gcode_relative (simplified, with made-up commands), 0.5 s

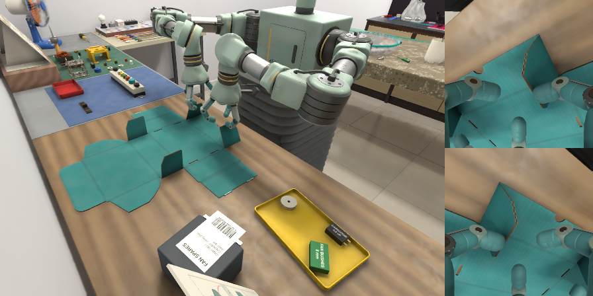R 417 -92 68, 0 14 -99, -3 99 14, 40, tips 0 -26 131, 26 15 133, -26 15 132. L 414 43 69, 0 -14 -99, -2 99 -14, 42, tips 0 26 131, 26 -15 132, -26 -15 132. Base. Camera 874 622 512, -50 -63 -60, -79 62 1

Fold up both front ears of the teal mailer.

T1 G91 G1 X0.1 Y17.3 Z-30.2 A7.8 B0.1 C0.0 S45.7
T1 M100 (thumb) 0.0 -1.2 0.1
T2 G91 G1 X0.5 Y-17.6 Z-29.7 A-8.0 B-0.4 C-0.1 S46.4
T2 M100 (thumb) 0.0 1.5 0.4
